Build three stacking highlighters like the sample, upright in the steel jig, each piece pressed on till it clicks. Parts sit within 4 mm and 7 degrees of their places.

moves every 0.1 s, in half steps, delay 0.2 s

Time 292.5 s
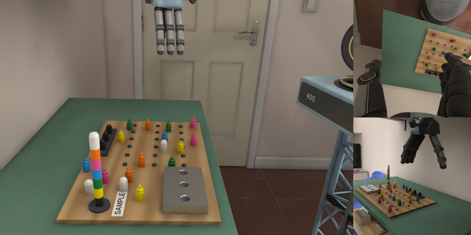C523 R494538502500600500520500402152t500408676i530590678m500590678r470590678e586410466

hold
Ri500503499r500503499
Ri500513494r500513494
Ri500520490r500520490
Ri500528482r500528482
Ri500522485r500522485
Ri500515489r500515489
Ri500507494r500507494
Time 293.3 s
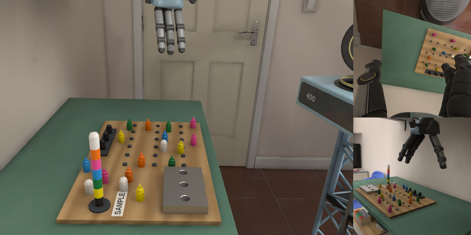C523 R494538502500600500520500402152t500407676i530618663m500590678r470618663e586410466

hold
hold
R494504493500504500500t500504500m500497500
R484512481500510500500t500507500m500493500
R468522464500518500500t500510500m500490500
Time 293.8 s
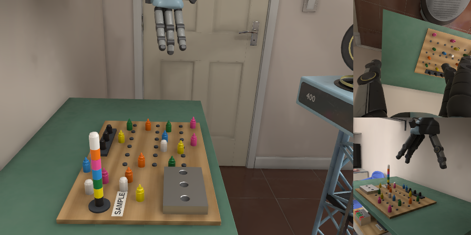C523 R494538502500600500520500402152t500407676i530621661m500590678r470621661e586410466

R456530448500524500500t500511500m500490500
R448536440500530500500t500510499m500490499
R446538438500532500500t500508499m500490499
R446538438500530500500t500506499m500489499
R448534442500528500500t500506500m500489500
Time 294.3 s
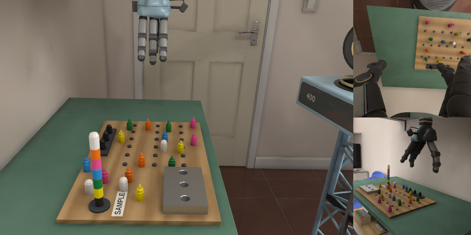C523 R482546489501600500497500400127t500423676i530620661m500573678r470620661e575413466

R459526452500524502500t500507500m500489500
R472520467500518502500t500508500m500489500
R486510483t500508500m500489500
R494504493t500509500m500489500
R498500498500500500500t500509500m500488500
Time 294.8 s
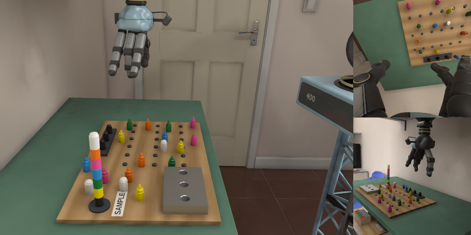C523 R473553478500600500478501402101t500432676i530620661m500557678r470620661e565417463

Rt500509500m500488500
Rt500509500m500488500
Rt500509500m500488500
Rt500509500m500488500
Rt500509500m500488500
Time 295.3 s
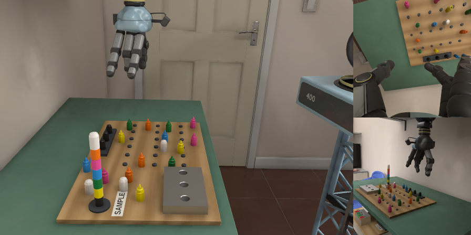C523 R472553478500600501478501402072t500444676i530620661m500539678r470620661e565417463

Rt500510500m500489500
Rt500512500m500496500
Rt500512500m500496500
Rt500512500
Rt500512500
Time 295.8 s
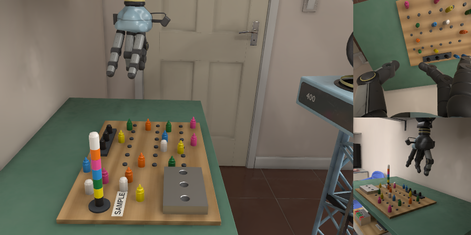C523 R472553478500600500478501402047t500457676i530620661m500527678r470620661e565417463

hold
Rt500510497i500502498m500484495r500503498
Rt500501500i500504496m500499501r500504496
Rt500503500m500502501r500504496
R499504496500502500500t500503501m500505502
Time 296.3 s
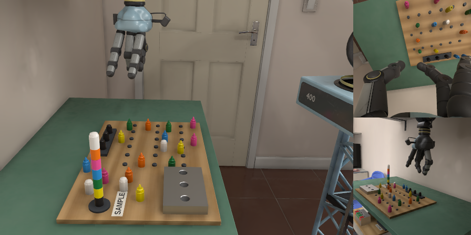C523 R472553478500600500478501402022t500472675i530619662m500517676r470622660e565417463

R494510493498504500500
R487520486498508500500t500502500i500505496m500495499r500500501
R481528480500510500500t500507498i500502499m500486496r500495505
R476536473500514500500t500502500i500505496m500498500r500499500
R473540469500516502500t500501500m500505501
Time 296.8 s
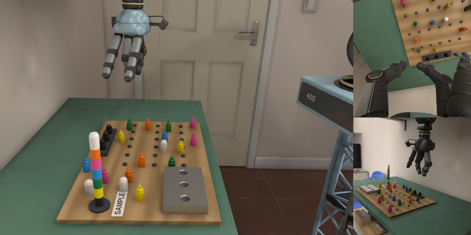C523 R470557476500600500473500404020t500475676i530621660m500518677r470624658e562419463

R473544469500516502500r500504497
R470546468500516502500m500505501
R470546468500516500500i500501499
R470544468498516500500r500502498
R473544469498516500500
